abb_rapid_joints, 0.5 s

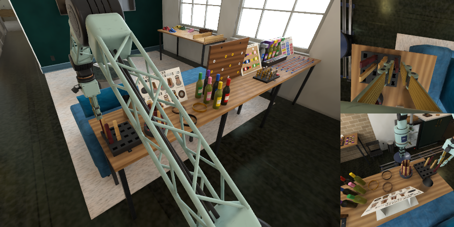R joints -2 53 71 0 56 -88, 993 33 183, 0 0 -100, 100 1 0, 26. Torso joints 152. Base. Camera 51 159 810, 65 -47 -59, -59 -81 0
MoveAbsJ [-2.0,53.3,70.7,-0.1,55.9,-88.3], vmax, fine, tool0;
g_MoveTo 25.7;
Set_torso [151.6];
Set_base [0.0,0.0,0.0];

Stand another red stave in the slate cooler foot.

g_MoveTo 0.0;
Set_base [0.1,-0.1,0.0];
